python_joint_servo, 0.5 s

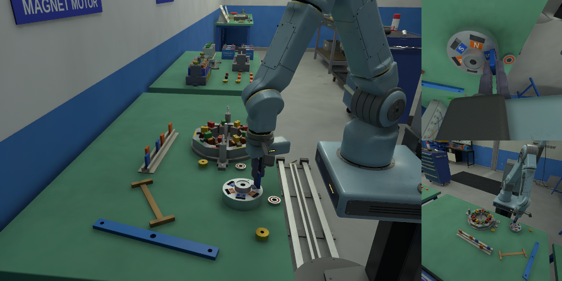R joints -32 28 -1 126 -6 30 89, 402 208 75, 0 0 -100, -92 -39 0, 6. Torso joints 542. Base. Camera 450 920 498, 9 -90 -43, -99 -10 1
arm.servo_j([-0.559, 0.494, -0.018, 2.202, -0.103, 0.516, 1.552])
arm.gripper.move(0.006)
torso.move(0.542)
base.move(0.000, 0.000, 0.000)

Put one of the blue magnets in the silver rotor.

arm.servo_j([-0.557, 0.522, -0.018, 2.210, -0.088, 0.473, 1.559])
arm.gripper.move(0.000)
